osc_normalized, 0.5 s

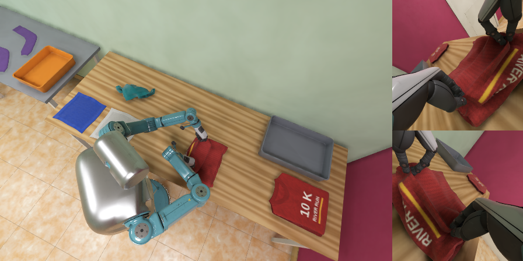R 412 21 66, 3 -2 -100, 82 -56 4, 0, tips 11 38 125, 22 48 125, 4 52 126. L 557 150 66, 2 -4 -100, -47 88 -4, 0, tips 17 -36 124, 21 -51 126, 7 -50 125. Base. Camera 221 -284 1296, 24 37 -90, 91 -41 8

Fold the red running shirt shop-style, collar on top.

[-0.046, 0.052, -0.123, -0.077, -0.112, -0.001, 1.00, 0.000, 0.000, 0.000, 0.000, 0.000, 0.000, 0.000, 0.000, 0.000, -0.044, 0.052, -0.124, -0.112, -0.066, 0.002, 1.00, 0.000, 0.000, 0.000, 0.000, 0.000, 0.000, 0.000, 0.000, 0.000, 0.000, 0.000, 0.000]
